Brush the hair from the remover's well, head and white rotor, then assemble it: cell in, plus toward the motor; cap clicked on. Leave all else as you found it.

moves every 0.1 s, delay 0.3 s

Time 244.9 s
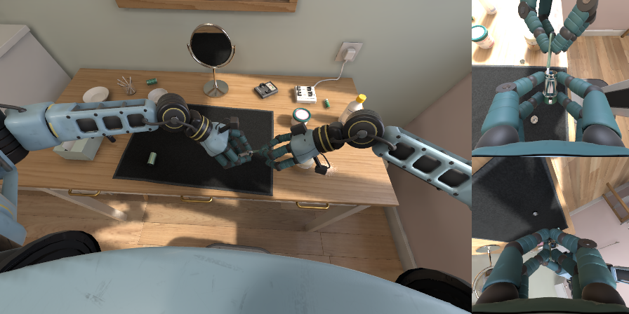C561 R521612313425566509466474410000t519493631i519506630m481508631r481492631e618574255 L505617316570571493491500400014t519516630i519485630m481483630r481516630e397563291 E506560

R495498481450549505500 Lt500484493m500530484
R492495481447552505500
R490492483447552505500
R488489487448551505500
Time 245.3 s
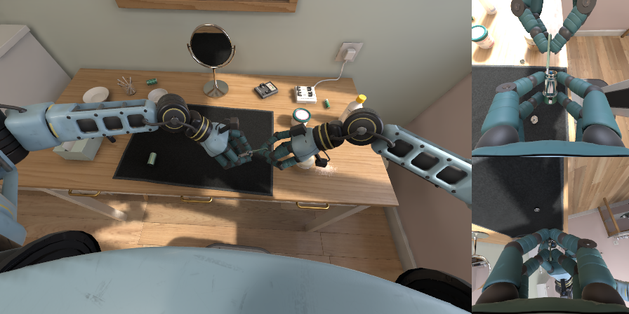C561 R521612313425566510467476409000t519493631i519506630m481508631r481492631e618574255 L505617316570571493491499400014t519516630i519485630m481483630r481516630e397563291 E506560

R488489491454545505500
R495495496482518502500
R503503500513487499500
R510508506537463497500
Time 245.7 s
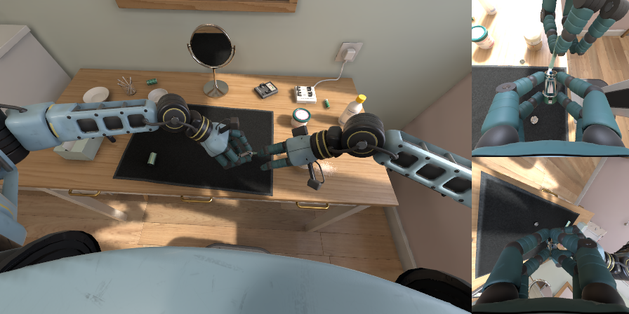C561 R519610308428569513431434470000t519493631i519506630m481508631r481492631e619572254 L505617316570571493491500400014t519515630i519485630m481483630r481516630e397563291 E506560

R511510510548452496500
R510508515552449495500
R507505517554448495500
R504502518554448494500
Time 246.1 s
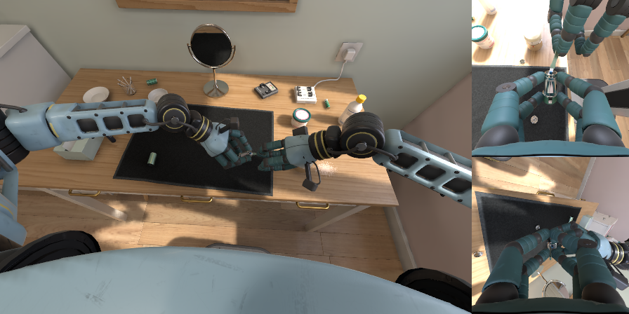C561 R519610308428568512433436463000t519493631i519506630m481508631r481492631e619572254 L505617316570571493491500400014t519515630i519485630m481483630r481516630e397563291 E506560

R502501516549453495500
R500500506520481498500
R499500494487514501500
R498499484461539503500e507491493
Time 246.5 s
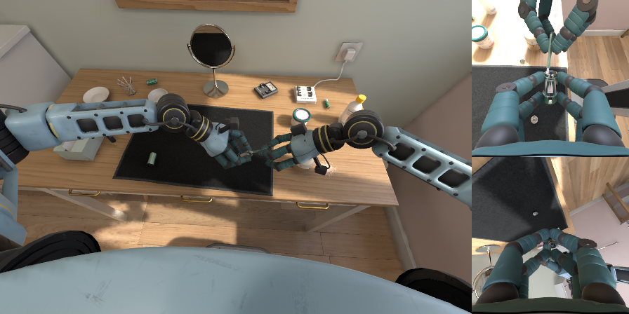C561 R521612313425566509466474410000t519493631i519506630m481508631r481492631e618574255 L505617316570572493491500400014t519515630i519485630m481483630r481516630e397563291 E506560

R496498480450549505500e508489493
R493494481448552505500
R490492483447552506500
R488489487448551505500
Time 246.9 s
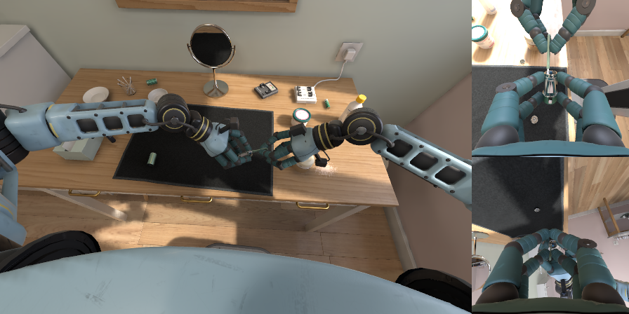C561 R521612313425566510467476409000t519493631i519506630m481508631r481492631e618574255 L505617316570571493491499400014t519515630i519485630m481483630r481516630e397563291 E506560

R488489491454545505500
R495495496482518502500
R503503501513487499500
R509509506537463497500
